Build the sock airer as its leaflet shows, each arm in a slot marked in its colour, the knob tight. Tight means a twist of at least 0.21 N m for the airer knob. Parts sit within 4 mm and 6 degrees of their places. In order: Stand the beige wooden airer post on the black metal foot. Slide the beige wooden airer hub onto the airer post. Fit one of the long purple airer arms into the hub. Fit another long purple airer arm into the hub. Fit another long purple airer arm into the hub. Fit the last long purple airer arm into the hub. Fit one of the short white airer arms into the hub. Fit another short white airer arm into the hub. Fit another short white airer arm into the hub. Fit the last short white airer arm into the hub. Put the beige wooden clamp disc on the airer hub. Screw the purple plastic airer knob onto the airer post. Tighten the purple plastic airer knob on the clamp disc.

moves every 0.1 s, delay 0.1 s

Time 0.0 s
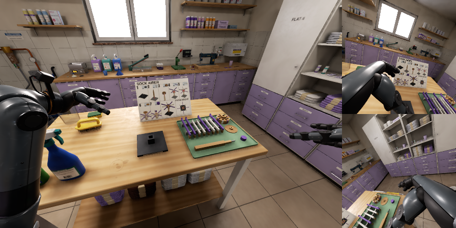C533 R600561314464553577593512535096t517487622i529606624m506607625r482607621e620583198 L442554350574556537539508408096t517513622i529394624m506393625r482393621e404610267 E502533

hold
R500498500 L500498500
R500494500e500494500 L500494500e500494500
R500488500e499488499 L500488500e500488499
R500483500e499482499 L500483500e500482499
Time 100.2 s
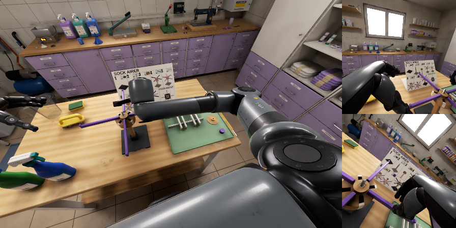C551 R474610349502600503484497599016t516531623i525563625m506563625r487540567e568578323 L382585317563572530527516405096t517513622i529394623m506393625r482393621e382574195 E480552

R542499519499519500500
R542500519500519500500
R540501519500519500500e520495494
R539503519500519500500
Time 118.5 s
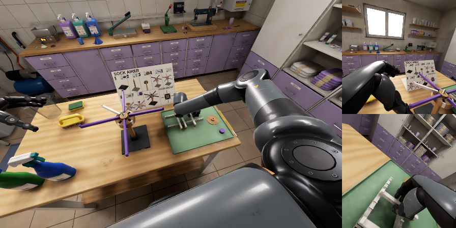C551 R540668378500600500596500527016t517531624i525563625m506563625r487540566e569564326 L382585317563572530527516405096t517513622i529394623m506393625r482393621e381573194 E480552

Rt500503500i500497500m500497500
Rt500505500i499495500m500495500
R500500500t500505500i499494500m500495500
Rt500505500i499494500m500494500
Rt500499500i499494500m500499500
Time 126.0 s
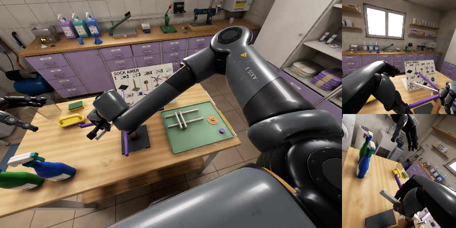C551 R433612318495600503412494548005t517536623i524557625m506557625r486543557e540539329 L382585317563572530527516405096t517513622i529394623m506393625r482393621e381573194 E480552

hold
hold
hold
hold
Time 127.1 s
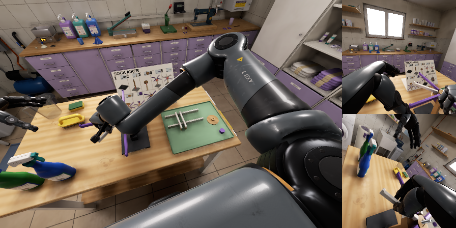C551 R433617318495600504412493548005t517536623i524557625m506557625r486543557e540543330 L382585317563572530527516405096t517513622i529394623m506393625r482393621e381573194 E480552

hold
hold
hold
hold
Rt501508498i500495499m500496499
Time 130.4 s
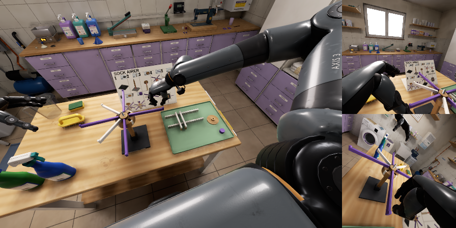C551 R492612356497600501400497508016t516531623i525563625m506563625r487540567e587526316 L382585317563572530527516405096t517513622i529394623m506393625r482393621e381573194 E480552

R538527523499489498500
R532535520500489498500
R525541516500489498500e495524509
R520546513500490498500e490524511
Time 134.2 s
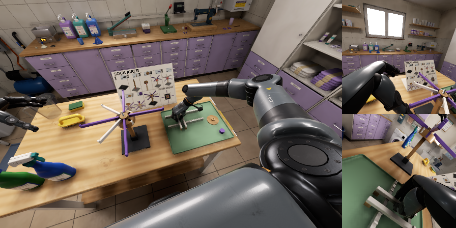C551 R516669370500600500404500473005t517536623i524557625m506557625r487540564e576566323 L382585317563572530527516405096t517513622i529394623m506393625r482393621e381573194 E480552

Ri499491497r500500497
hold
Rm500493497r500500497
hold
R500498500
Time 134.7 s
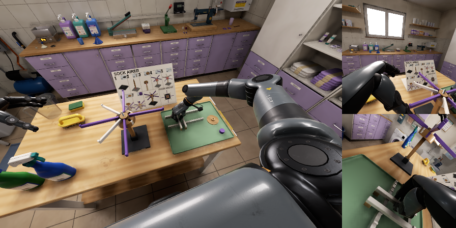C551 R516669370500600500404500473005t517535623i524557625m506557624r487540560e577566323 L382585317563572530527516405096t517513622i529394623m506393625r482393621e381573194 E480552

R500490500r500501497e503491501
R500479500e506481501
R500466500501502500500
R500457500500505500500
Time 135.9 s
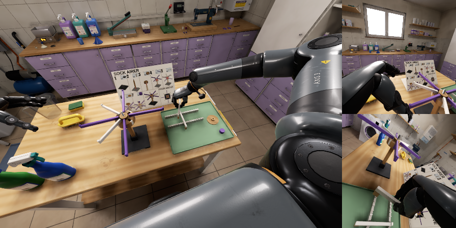C551 R516629371500600500403500522005t517535623i524557625m506557624r486542556e592533315 L382585317563572530527516405096t517513622i529394623m506393625r482393621e381573194 E480552

R499468500500519500500
R499468499500519500500e506477486
R497471497500519500500e512489485
R495473495500519501500e515500486
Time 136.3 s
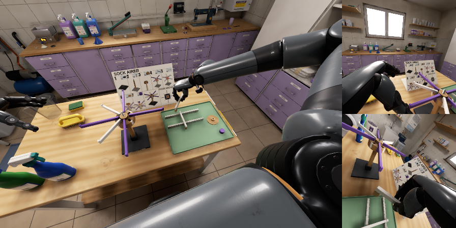C551 R515617370500600501411500545005t517535623i524557625m506557624r486542556e595523309 L382585317563572530527516405096t517513622i529394623m506393625r482393621e381573194 E480552

R493476494500519501500e513503489
R492478493500519500500
R489482491500519500500
R486484489500520501500
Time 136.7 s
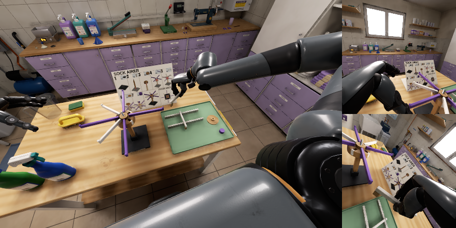C551 R512608368500600501427499568005t517535623i524557625m506557624r486542556e599524305 L382585317563572530527516405096t517513622i529394623m506393625r482393621e381573194 E480552

R483487487500519501500
R482490485500519500500
R481493483500519500500
R479495481500519500500
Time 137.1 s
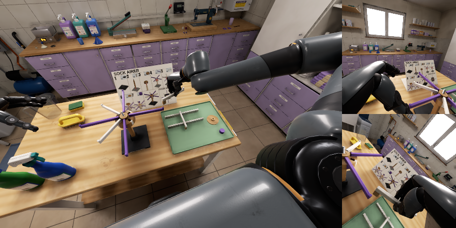C551 R504602361500600501452499588005t517535623i524557625m506557624r486542556e596524308 L382585317563572530527516405096t517513622i529394623m506393625r482393621e381573194 E480552

R477498480499519500500e476494517
R475499479499519500500e470492519
R474500478500519500500e466493520
R474500477500519500500e462494520
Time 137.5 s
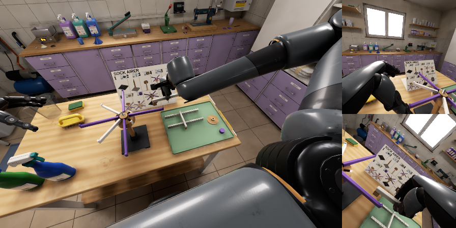C551 R495601353500600501475499597005t517535623i524557625m506557624r486542556e584521316 L382585317563572530527516405096t517513622i529394623m506393625r482393621e381573194 E480552

R475500477500519500500e459494518
R475500478500519500500e456495516
R475500478500519500500e454496513
R475500478500518500500e454498510
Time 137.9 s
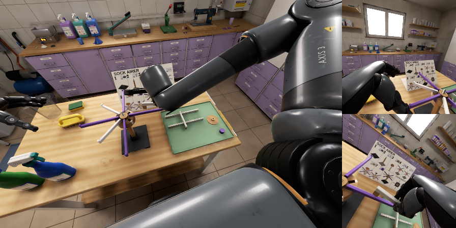C551 R484601344500600501503499600005t517535623i524557625m506557624r486542556e565520323 L382585317563572530527516405096t517513622i529394623m506393625r482393621e381573194 E480552

R475500477500518500500e453499507
R475500478500519500500e453500504
R475500478500519500500e453497499
R477501479499517500500e457497496
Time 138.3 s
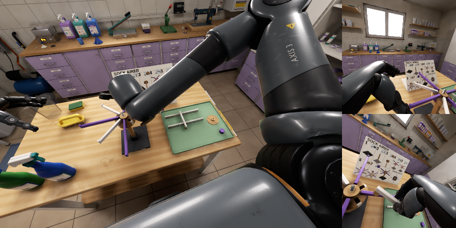C551 R472601333501600501534498594005t517535623i524557625m506557624r486542556e545519325 L382585317563572530527516405096t517513622i529394623m506393625r482393621e381573194 E480552

R481504483500514500500e464501496
R486509488500511500500e473506498
R493514493e483509500
R498516498500502500500e491508501
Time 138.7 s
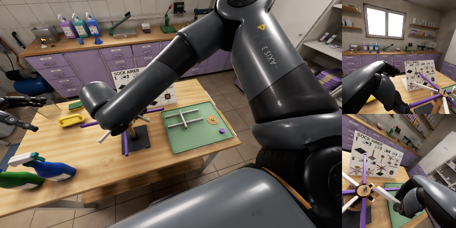C551 R466604328501600501548498587005t517535623i524557625m506557624r486542556e533521324 L382585317563572530527516405096t517513622i529394623m506393625r482393621e382573194 E480552

R501510500
R501503500
hold
hold
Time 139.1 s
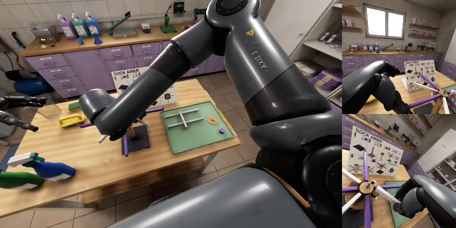C551 R466608328501600501549498587005t517535623i524557625m506557624r486542556e532522324 L382585317563572530527516405096t517513622i529394623m506393625r482393621e381573194 E480552

hold
R500500500
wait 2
R500504501500500501500
R499508501501500502500
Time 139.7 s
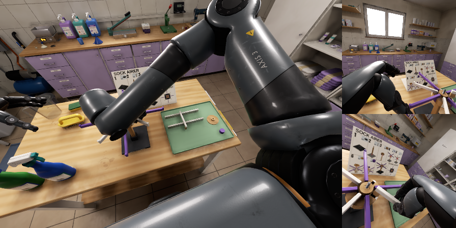C551 R465608328501600501549498587005t517535623i524557625m506557624r486542556e532522324 L382585317563572530527516405096t517513622i529394623m506393625r482393621e381573194 E480552

R500509502
R500508501
R500504501
R500501500501500500500
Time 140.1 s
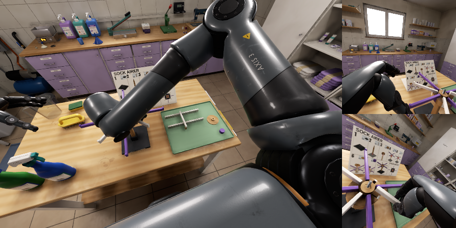C551 R465611328500600502549498587005t517535623i524557625m506557624r486542556e532524324 L382585317563572530527516405096t517513622i529394623m506393625r482393621e381573194 E480552

hold
hold
hold
R501501500
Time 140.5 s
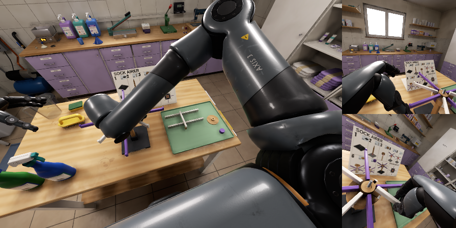C551 R465611328500600503549498587005t517535623i524557625m506557624r486542556e531524324 L382585317563572530527516405096t517513622i529394623m506393625r482393621e381573194 E480552

R501503500500501500500
R501505500
R500505500
R500503500
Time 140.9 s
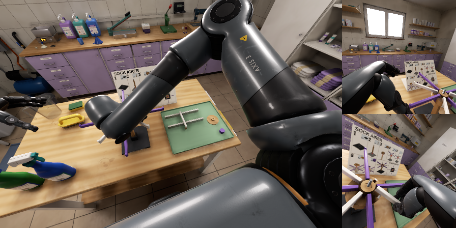C551 R465613328500600503550498587005t517535623i524557625m506557624r486542556e531525325 L382585317563572530527516405096t517513622i529394623m506393625r482393621e381573194 E480552

hold
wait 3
R500505500
R500510500501499500500
R500511500
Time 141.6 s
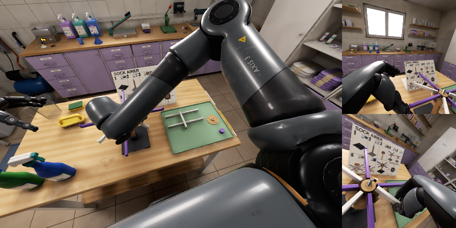C551 R465616328500600504549497587005t517535623i524557625m506557624r486542556e530526325 L382585317563572530527516405096t517513622i529394623m506393625r482393621e381573194 E480552

R500509500
R500505500
R501502499
hold
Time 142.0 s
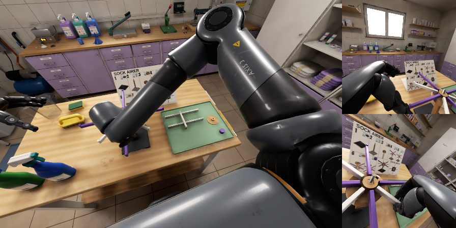C551 R465618328500600504549497587005t517535623i524557625m506557624r486542556e530528325 L382585317563572530527516405096t517513622i529394623m506393625r482393621e381573194 E480552

Rt501514495m500494497r500501500
R500500500
Rt501511497i499493498m500495498
R500500500500500499500t500504499i500498499m500498499r500499500
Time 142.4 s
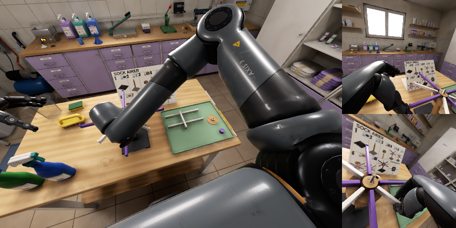C551 R465618328500600504549497587005t516535623i524557625m506557624r486543556e530528325 L382585317563572530527516405096t517513622i529394623m506393625r482393621e381573194 E480552

Rt500499500i500501500m500501500r500499500
Rt500499500
Rt500498500i500502500m500502500
Rt500498500i500502500m500502500
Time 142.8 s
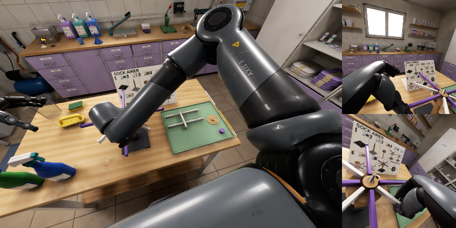C551 R465618328501600504549496587009t516533623i524558625m506559625r486542556e529528325 L382585317563572530527516405096t517513622i529394623m506393625r482393621e381573194 E480552

Rt501497500i500504500m500503500
Ri500504500m500503500r500499502
Rt501499500r500499505
Rr500498506
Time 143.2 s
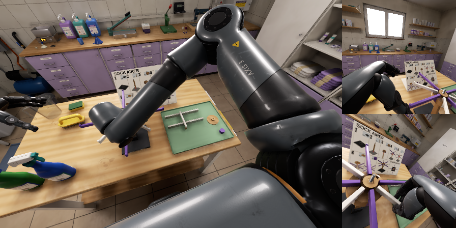C551 R465618328501600504549496587015t517531623i525562625m506562625r487542557e529528325 L382585317563572530527516405096t517513622i529394623m506393625r482393621e381573194 E480552

Rm500501500r500498506
Rr500499505
R500498500r500500504
R500490500
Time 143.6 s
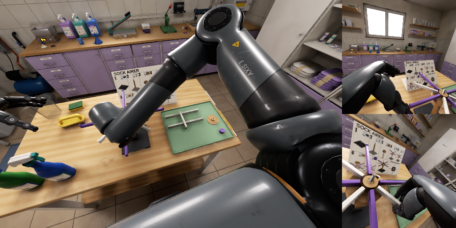C551 R465618328501600504549496587016t517531623i525563625m506563625r487540565e529528325 L382585317563572530527516405096t517513622i529394623m506393625r482393621e381573194 E480552

R502481501500499500500
R508481506500493500500
R516487512500487500500e528485501
R521494516500483500500e534487501
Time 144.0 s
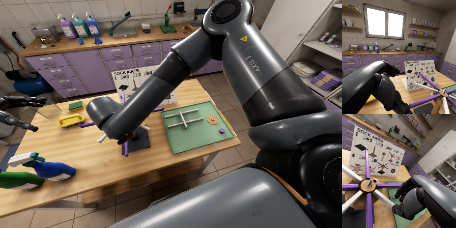C551 R468612330500600504543496590016t517531623i525563625m506563625r487540566e537523325 L382585317563572530527516405096t517513622i529394623m506393625r482393621e382573194 E480552

R523498518499482500500
R524500518499481500500
R523500518500481500500
R522500517500481500500
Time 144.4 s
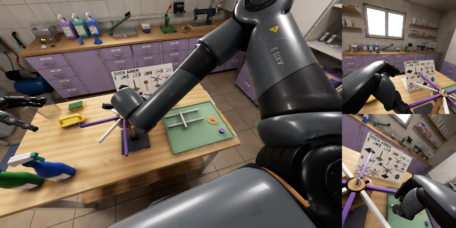C551 R477611337499600503517497599016t517531623i525563625m506563625r487540566e554520325 L382585317563572530527516405096t517513622i529394623m506393625r482393621e381573194 E480552

R522500517500481499500
R523500517500480499500e542498490
R523500517500480500500e542499487
R523500518500481500500
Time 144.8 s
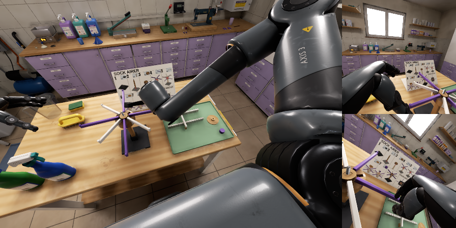C551 R487611345500600502487498599016t517531623i525563625m506563625r487540566e573520321 L382585317563572530527516405096t517513622i529394623m506393625r482393621e381573194 E480552

R523501518499481500500
R522502517499481500500
R521504516500481500500
R519506515500481500500
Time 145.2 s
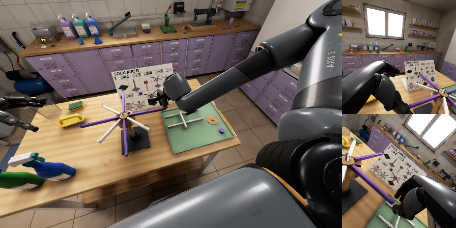C551 R496612352499600501460498592016t517531623i525563625m506563625r487540566e588522314 L382585317563572530527516405096t517513622i529394623m506393625r482393621e381573194 E480552

R518508515500481500500e521511488
R517511514500481500500e518510490
R517513513499481500500e512509493
R516514512499481499500e508507496
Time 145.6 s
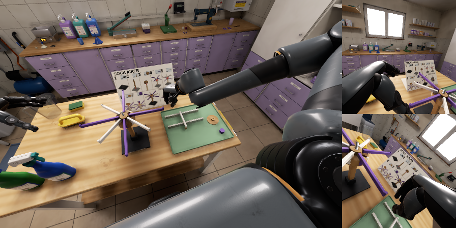C551 R504616358499600501436499576016t517531623i525563625m506563625r487540566e595526310 L382585317563572530527516405096t517513622i529394623m506393625r482393621e381573194 E480552

R515517511500481499500e504506499
R513520510500481500500e499505503
R512521510500481500500e494502506
R510520509500482500500e490498508
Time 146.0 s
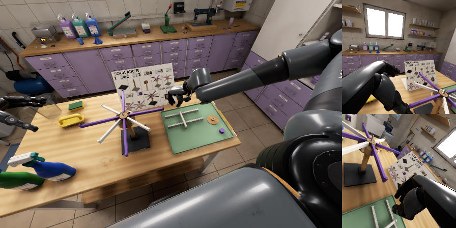C551 R510624362499600499417500555016t517531623i525563625m506563625r487540566e595528311 L382585317563572530527516405096t517513622i529394623m506393625r482393621e381573194 E480552

R509519508501484499500e486497510
R509519507501485499500e489504510
R508520506500485499500e499519507
R509522505499483499500
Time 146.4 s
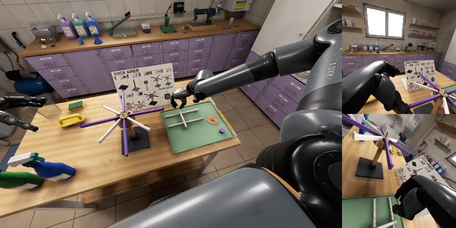C551 R514632366500600500406500534016t517531623i525563625m506563625r487540566e592531314 L382585317563572530527516405096t517513622i529394623m506393625r482393621e381573194 E480552

R511524506500482499500
R511525507500481500500
R510526507500480500500
R509526507500480500500
